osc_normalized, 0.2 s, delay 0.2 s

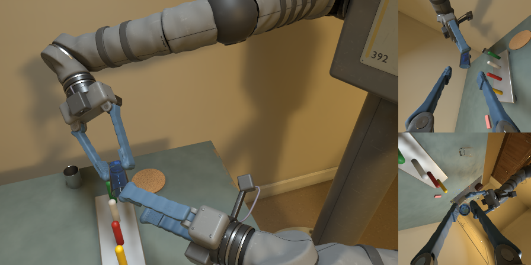R 669 -237 1011, 12 84 -53, -75 43 50, 29. L 680 -139 1005, 32 -94 -13, -31 3 -95, 68. Camera 827 176 1438, -51 -58 -63, -76 66 0

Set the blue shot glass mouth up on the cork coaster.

[0.000, 0.000, 0.000, 0.000, 0.000, 0.000, 0.98, 0.005, -0.002, -0.001, 0.000, -0.001, 0.006, -0.09]
